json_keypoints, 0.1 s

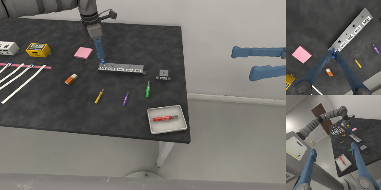R 387 -248 295, 9 98 -19, 92 -15 -35, 124. L 633 214 93, 0 0 -100, -89 -46 0, 9. Camera 91 2 565, 56 2 -83, 3 -100 0
{"right": {"points": [376.7, -365.0, 318.1, 320.9, -236.7, 320.0, 454.0, -258.9, 269.7]}, "left": {"points": [633.2, 213.5, 213.5, 620.3, 206.9, 93.5, 646.3, 220.2, 93.5]}}

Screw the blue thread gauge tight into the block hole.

{"left": {"points": [633.2, 213.5, 213.5, 623.9, 210.2, 93.5, 642.7, 216.9, 93.5]}}
